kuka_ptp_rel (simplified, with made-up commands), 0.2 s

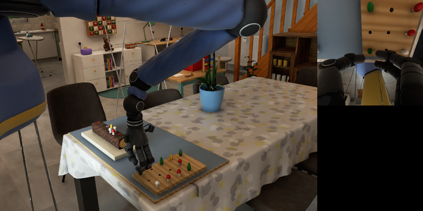R joints 79 51 -124 125 -57 -29 -80, 467 -279 70, 0 0 -100, -54 -84 0, 23, tips 0 -24 159, 15 22 160, -15 22 160. Torso joints 893. Camera -399 -737 670, 87 36 -34, 37 -93 -4

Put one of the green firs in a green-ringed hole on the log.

PTP_REL {A1 -1.42, A2 -0.36, A3 0.00, A4 -1.42, A5 1.24, A6 -0.53, A7 -1.28}
